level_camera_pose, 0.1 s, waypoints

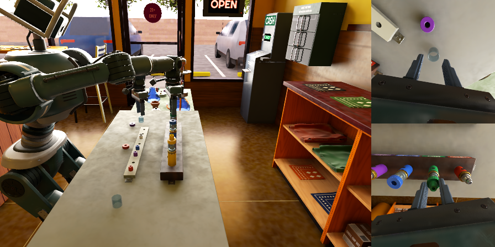R -50 357 969, 0 100 0, -28 0 96, 25. L -240 445 1184, 0 100 0, -55 0 83, 43. Base. Camera 506, 1 40 92, 100 -2 0
R487589492500600500472500596025 L440611546500600500445500583043 B500500500

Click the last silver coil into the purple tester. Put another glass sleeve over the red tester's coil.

R487587492500600500464500593025 L440611546500600500445500584043
